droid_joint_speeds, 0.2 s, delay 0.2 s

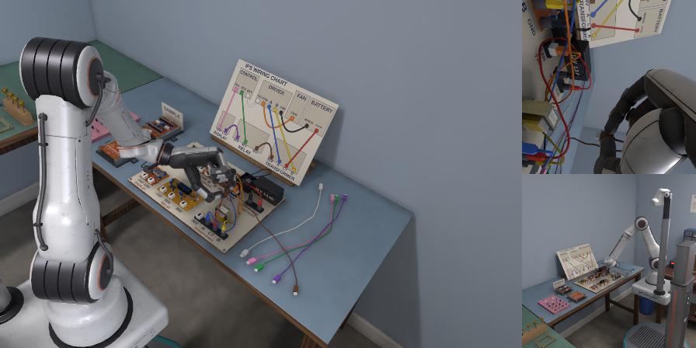R joints -38 17 131 -106 90 57, 500 14 959, -3 -86 -51, 98 -12 16, 0, tips 25 52 154, 27 81 157, 9 65 89, -14 62 79, -31 60 72. Torso joints 502. Base. Camera -66 -474 1719, 62 42 -66, 63 -77 11

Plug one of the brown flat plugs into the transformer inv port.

[-0.30, 0.37, -0.07, 0.07, -0.01, -0.04, 1.00, 0.006, -0.003, 0.004, 0.000, 0.000, 0.000, 0.000, 0.000, 0.000, 0.000, 0.000, 0.000, 0.000, 0.000, 0.000, 0.000, 0.000, 0.000, 0.00]
